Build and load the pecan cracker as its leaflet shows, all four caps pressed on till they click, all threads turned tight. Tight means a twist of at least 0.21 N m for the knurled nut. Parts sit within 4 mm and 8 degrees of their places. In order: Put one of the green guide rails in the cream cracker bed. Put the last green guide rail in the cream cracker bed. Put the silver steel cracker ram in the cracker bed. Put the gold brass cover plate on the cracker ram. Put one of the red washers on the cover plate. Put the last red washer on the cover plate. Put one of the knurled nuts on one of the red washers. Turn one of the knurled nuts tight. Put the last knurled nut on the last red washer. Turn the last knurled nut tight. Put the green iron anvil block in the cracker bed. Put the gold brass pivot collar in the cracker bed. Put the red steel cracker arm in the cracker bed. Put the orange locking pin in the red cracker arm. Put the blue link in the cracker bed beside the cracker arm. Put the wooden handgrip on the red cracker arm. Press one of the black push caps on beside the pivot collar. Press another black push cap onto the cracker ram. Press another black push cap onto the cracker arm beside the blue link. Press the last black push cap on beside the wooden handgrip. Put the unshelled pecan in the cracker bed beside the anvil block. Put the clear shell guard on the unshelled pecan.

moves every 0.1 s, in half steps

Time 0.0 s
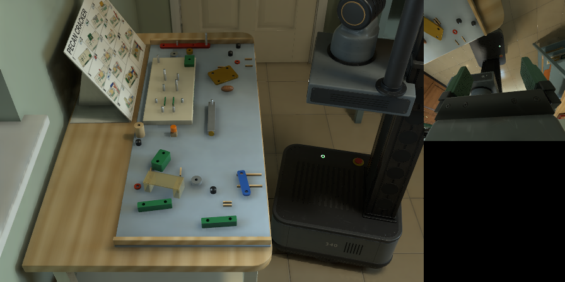C544 R535691647500600500523500597094e599612599

hold
B499500503
B495500512
B489500524
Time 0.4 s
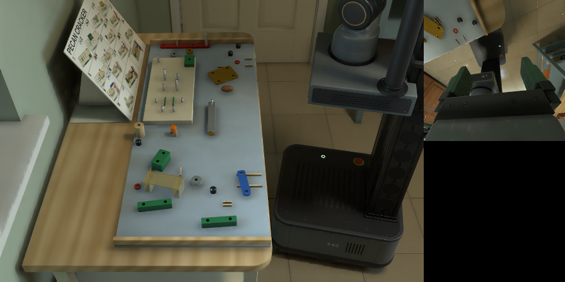C544 R535691645500600500521500598094e599612599

B484499537
R501498499 B479499548
R499500499 B475499557
B471498564
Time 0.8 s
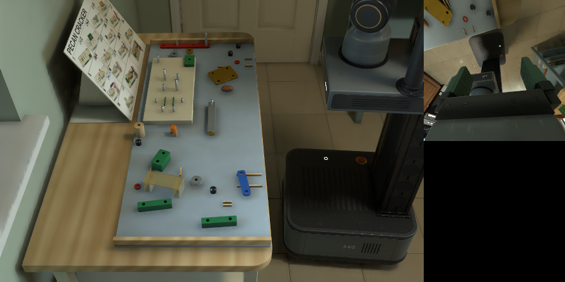C544 R537691630500600500507500600094e606612594

R501500499 B468498572
B465498577
B464497579
R500500500 B463497582
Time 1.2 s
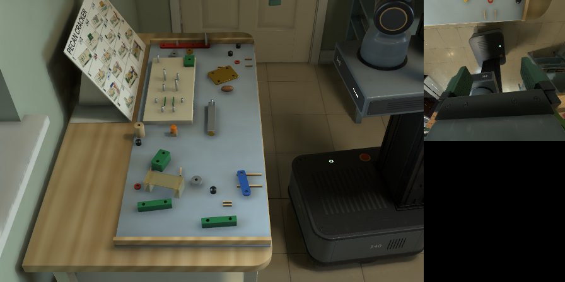C544 R544691607500600500484500599094e619612588

B464497580
B465498575
B468498571
B470498566
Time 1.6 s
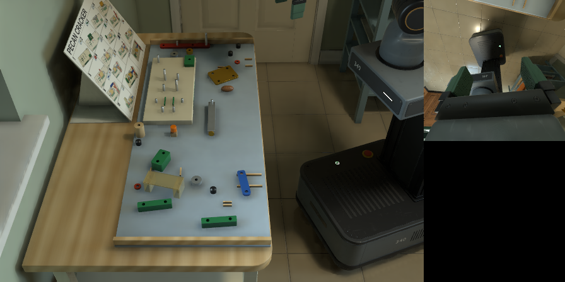C544 R556691588500600500463500593094e634612585

B474498559
R499500501 B478499548
B483499537
B488499526
